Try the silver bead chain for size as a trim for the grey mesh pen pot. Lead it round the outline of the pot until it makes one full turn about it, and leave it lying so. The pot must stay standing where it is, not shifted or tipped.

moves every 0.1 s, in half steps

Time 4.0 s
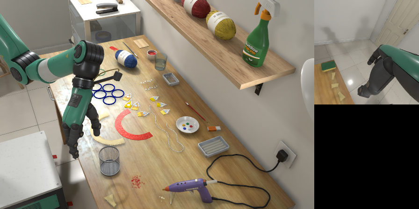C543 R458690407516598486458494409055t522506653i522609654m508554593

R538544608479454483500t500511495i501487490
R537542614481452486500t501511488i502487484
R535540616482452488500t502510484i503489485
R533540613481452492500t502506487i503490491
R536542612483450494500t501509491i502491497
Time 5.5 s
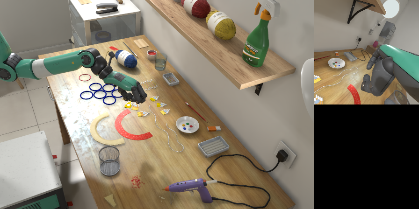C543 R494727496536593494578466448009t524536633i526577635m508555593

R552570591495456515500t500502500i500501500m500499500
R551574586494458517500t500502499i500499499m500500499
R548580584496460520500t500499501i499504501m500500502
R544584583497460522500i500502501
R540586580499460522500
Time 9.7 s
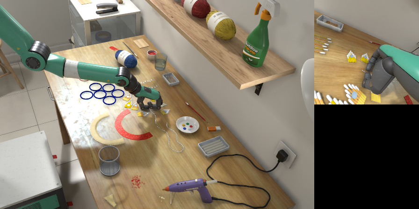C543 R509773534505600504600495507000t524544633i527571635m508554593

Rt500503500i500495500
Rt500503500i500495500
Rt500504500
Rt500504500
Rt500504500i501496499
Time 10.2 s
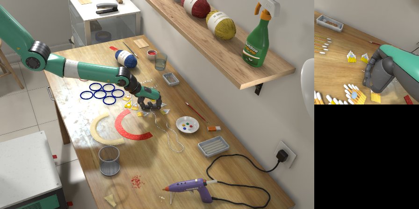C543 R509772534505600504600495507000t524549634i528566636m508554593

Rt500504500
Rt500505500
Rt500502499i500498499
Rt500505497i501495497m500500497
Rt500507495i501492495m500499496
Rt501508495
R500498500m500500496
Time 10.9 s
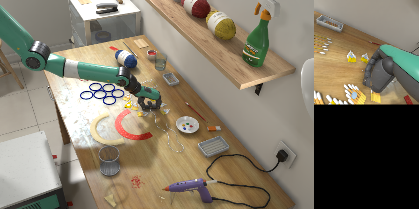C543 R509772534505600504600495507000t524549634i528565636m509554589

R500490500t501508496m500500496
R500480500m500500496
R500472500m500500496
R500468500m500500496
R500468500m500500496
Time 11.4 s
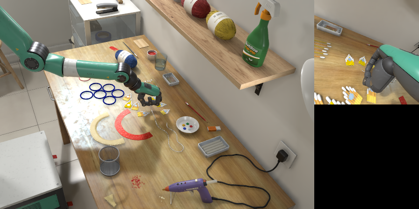C543 R509766534505600504600494507000t524549634i528565636m509554583

R500476500m500500496
Rm500501497
hold
Rm500502499
hold
R502492492500500498500
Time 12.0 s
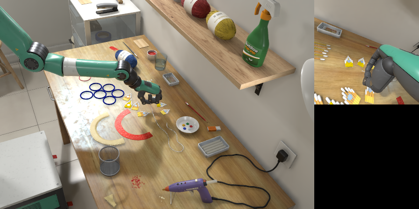C543 R509764534505600504600495507000t524549634i528565636m509556579

R504480482499502496500
R507466469498506491500
R511452455499508487500
R512438441497510485500
R511426429495514483500
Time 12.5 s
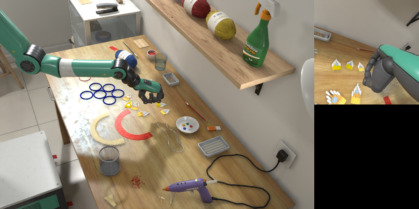C543 R511753524515599502599485501000t524549634i528565636m509556579

R510418422496516481500
R509414420496514481500
R505412419495514483500
R499412420497516483500
R494412423497516485500
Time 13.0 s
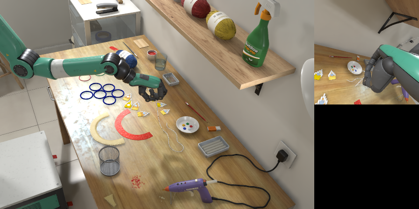C543 R514729502532595496594468488000t524549634i528565636m509556579

R489410424497516487500
R485410425496514489500
R478410428496514489500
R472408431498516491500
R465408433497516495500
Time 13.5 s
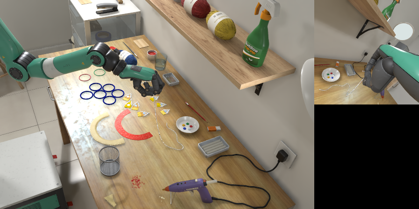C543 R509704481541591488587458476000t524549634i528565636m509556579

R459410434497516497500
R456410438497516497500
R456408439496514499500
R457406442498514500500
R460402447498514500500
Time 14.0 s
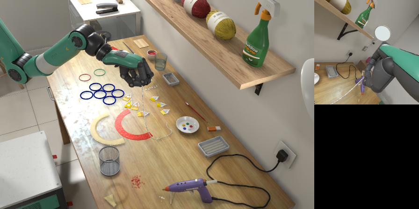C543 R497678463541589481582454465000t524549634i528565636m509556579

R466400450498512500500
R474402460498510500500
R482406468500510500500
R490414478
R493422484502504500500
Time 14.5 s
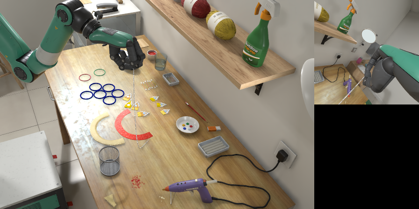C543 R490652453540588477578453458000t524549634i528565636m509556579

R496434489502504498500
R498442491500504498500
R491460494
R480478498500502500500
R471504502
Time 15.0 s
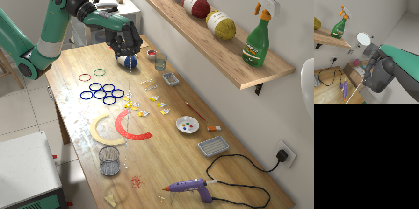C543 R487639451540588476576453455000t524549634i528565636m509556579

R466526505
R462542506
R456548505
R447552507
R443556508502498500500
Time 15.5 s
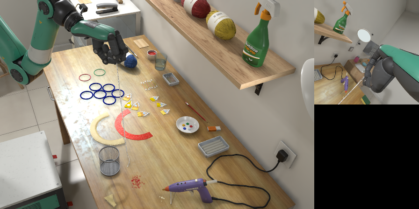C543 R476650452541588476576453455000t524549634i528565636m509556579

R442560504
R440560495
R443558488
R448558475500498502500
R457560462
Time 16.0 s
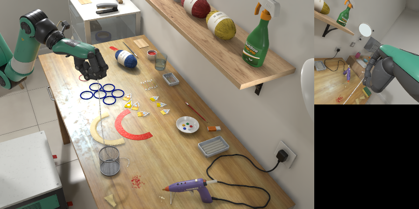C543 R460666450541588477577453456000t524549634i528565636m509556579

R465560452502500502500
R479560446502500502500
R492560441
R506558442
R520558445500500502500
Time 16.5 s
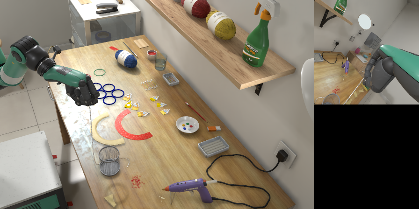C543 R456683435540589478578455456000t524549634i528565636m509556579

R533558452
R543558460500500502500
R552558474
R560556488500498500500
R561558503
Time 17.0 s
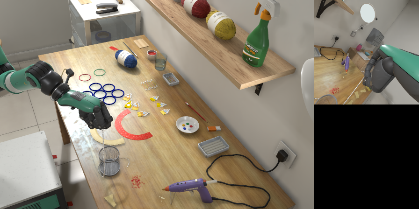C543 R468699426538590479579456457000t524549634i528565636m509556579

R560558517500500500500
R553556530500500502500
R546556543
R534558552500498500500
R522558558502498500500
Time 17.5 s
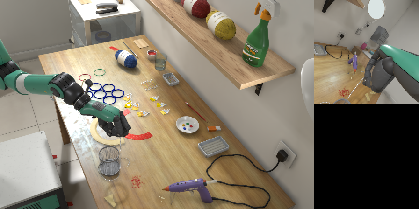C543 R481716435537591480580458457000t524549634i528565636m509556579

R506556559
R493558560502498502500
R478558555
R465558548
R455558539502500502500
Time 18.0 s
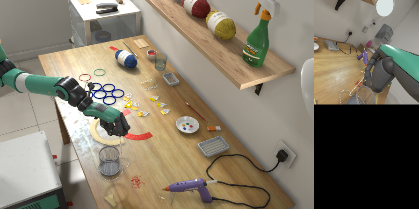C543 R477732450536591481581459458000t524549634i528565636m509556579

R449558528
R446558523502498502500
R442556524502498502500
R441552528503498505500
R440550530
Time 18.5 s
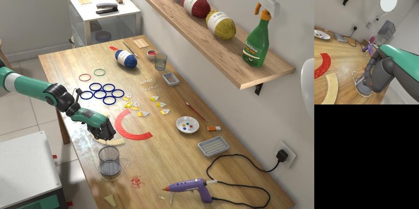C543 R462747458534593483582462458000t524549634i528565636m509556579

R445554527502500502500
R450562524502500502500
R453562519501498504500
R454558515
R463544511502500502500
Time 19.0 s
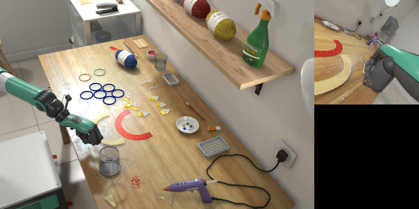C543 R448763464532594484584465458000t524549634i528565636m509556579

R472532508
R485516505
hold
hold
hold
R500500500
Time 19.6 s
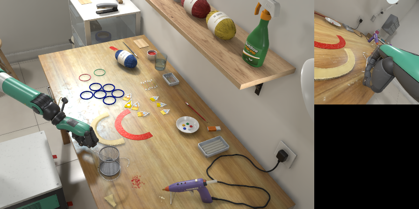C543 R444768465531594485584466458000t524549634i528565636m509556579

hold
Rt500503497i500498497m500499504
Rt500496499i499506499m500498509
Rt500492499i499510499m500501510
Rt500491500i499510500m500500509
Rt500495501i499506501m500500506
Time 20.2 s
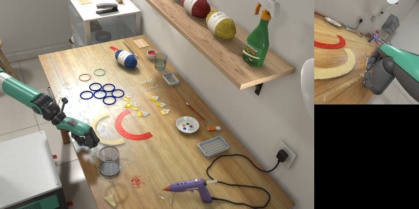C543 R444768465531594485584466458002t524543633i527574635m509556589

Ri500502501
hold
R500494500t500497500i500503500
R500482500t500494500i499505500
R498468500t500497500i499502500
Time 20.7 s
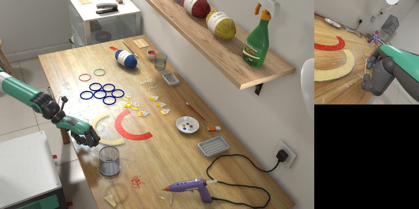C543 R444765465531594485584466458010t524537633i526580636m509555592

R496450501t500494500i499506500
R495432505t500490500i499510499
R492422509498500498500t499488503i497515504
R488420510t496484513i496517514
R483418511498500498500t497484517i497516518
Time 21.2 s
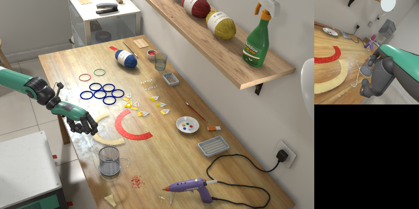C543 R441745467532593484583464458035t522521642i522599646m509555593

R485420511499500496500t500482515i498516513
R485426511t502483508i500515506
R488438510498500498500t502480503i500515501
R491454506t501482500i500516499
R495472505t500487499i500512498
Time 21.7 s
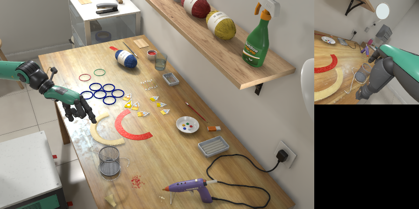C543 R438728469535592483582461459078t523492653i521625654m509555593

R498488502t498492498
hold
hold
hold
hold
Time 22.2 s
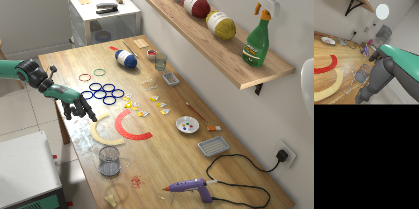C543 R438728469534592483582461459085t521487652i521629653m509555593

hold
hold
hold
hold
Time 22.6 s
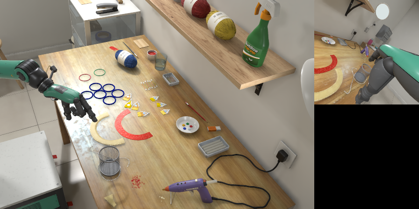C543 R438728469534592483582461459085t521486652i521629653m509555593

hold
hold
hold
hold
hold
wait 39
done
